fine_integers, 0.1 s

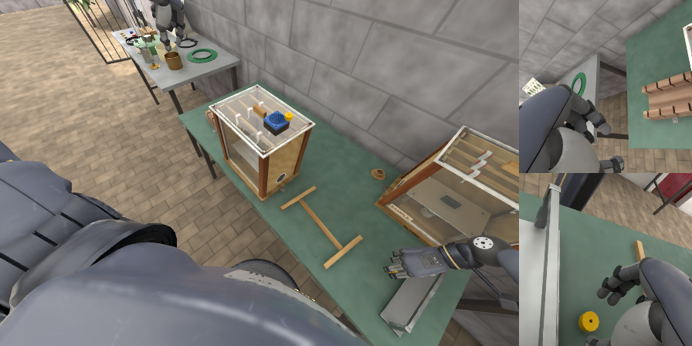R 324 -387 767, 0 0 -100, -48 88 0, 44, tips 15 17 124, 24 77 126, 6 77 126, -10 41 66, -22 39 60. L 549 440 1224, 0 32 -95, -100 0 0, 16, tips 15 -25 124, 16 -68 126, 6 -43 74, -10 -40 66, -21 -39 59. Base. Head 21 56. Camera 116 25 1417, 52 20 -83, 36 -93 0
32390,-38718,76706,7715,-30433,-21,4436,1505,1731,12434,2381,7659,12559,586,7675,12562,-995,4058,6615,-2157,3928,5985,54858,43951,122398,-20448,20486,3276,1566,1517,-2515,12440,1552,-6829,12593,637,-4334,7372,-978,-4004,6621,-2148,-3876,5948,0,0,0,3650,9845

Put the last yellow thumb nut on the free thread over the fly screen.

32363,-38627,75094,7708,-30431,-18,3653,1505,2131,12434,2381,7059,12559,586,7075,12562,-1007,4057,6548,-2134,3930,5996,54885,43954,122383,-20449,20487,3279,1567,1533,-2522,12441,1544,-6804,12587,633,-4338,7341,-983,-4011,6566,-2128,-3873,5952,-1,0,6,3631,9845
